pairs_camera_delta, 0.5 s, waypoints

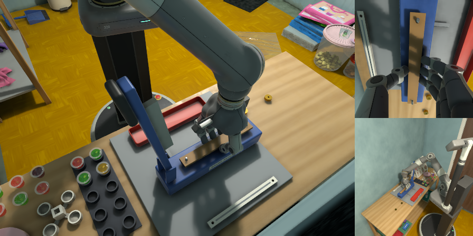R 119 65 682, -1 60 80, -53 -68 50, 25, tips 0 -24 175, 30 25 178, 0 24 177, -30 24 178. Base. Camera 686, 0 -60 -80

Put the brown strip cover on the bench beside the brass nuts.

position x=-1 y=-17 z=-19 grip=-15 thumb thumb_x=+0 thumb_y=+11 thumb_z=-4 index index_x=+0 index_y=-8 index_z=-2 middle middle_x=+0 middle_y=-6 middle_z=-2 ring ring_x=+0 ring_y=-7 ring_z=-2 | base forward=+0 left=+0 turn_left=+0.0
